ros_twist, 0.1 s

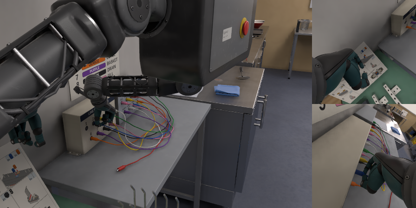R 498 -161 100, 12 19 -98, 5 -98 -18, 0, tips 16 38 106, 19 55 108, 7 45 63, -10 43 55. L 332 258 265, -21 0 -98, -98 1 21, 8, tips 17 -30 107, 18 -64 108, 6 -44 74, -10 -40 66. Base. Camera -306 647 672, 50 -77 -39, -84 -55 0

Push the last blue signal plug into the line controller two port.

right_twist: {linear: {x: 0.011, y: 0.005, z: 0.004}, angular: {x: 0.00, y: 0.00, z: 0.00}}
right_gripper: {position: 0.000}
right_thumb: {thumb_x: 0.003, thumb_y: 0.013, thumb_z: -0.007}
right_index: {index_x: 0.000, index_y: -0.011, index_z: -0.007}
right_middle: {middle_x: 0.000, middle_y: 0.000, middle_z: 0.000}
right_ring: {ring_x: 0.000, ring_y: 0.000, ring_z: 0.000}
left_twist: {linear: {x: 0.000, y: 0.000, z: 0.000}, angular: {x: 0.00, y: 0.00, z: 0.00}}
left_gripper: {position: 0.009}
left_thumb: {thumb_x: 0.000, thumb_y: 0.000, thumb_z: 0.000}
left_index: {index_x: 0.000, index_y: 0.000, index_z: 0.000}
left_middle: {middle_x: 0.000, middle_y: 0.000, middle_z: 0.000}
left_ring: {ring_x: 0.000, ring_y: 0.000, ring_z: 0.000}
cmd_vel: {linear: {x: 0.000, y: 0.000}, angular: {z: 0.00}}
